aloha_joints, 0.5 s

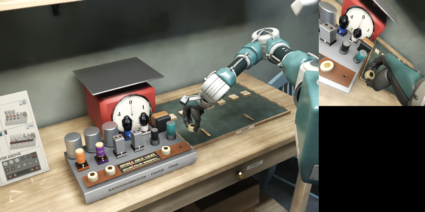R joints 92 70 -107 135 46 -95 115, 425 -269 119, 0 0 -100, 68 -73 0, 24, tips 15 26 124, 24 64 125, 6 66 125, -10 43 56, -22 42 51. Torso joints 741. Base. Camera 234 736 779, 26 -83 -49, -96 -28 -3
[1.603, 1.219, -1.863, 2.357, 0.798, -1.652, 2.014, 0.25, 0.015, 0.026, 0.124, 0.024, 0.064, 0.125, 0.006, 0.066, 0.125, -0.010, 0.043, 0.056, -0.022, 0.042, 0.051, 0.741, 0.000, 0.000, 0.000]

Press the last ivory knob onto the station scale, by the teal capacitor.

[1.557, 0.972, -1.808, 2.268, 0.851, -1.717, 2.109, 0.10, 0.016, 0.037, 0.121, 0.023, 0.059, 0.124, 0.006, 0.060, 0.123, -0.010, 0.044, 0.056, -0.021, 0.041, 0.051, 0.741, 0.000, 0.000, 0.000]
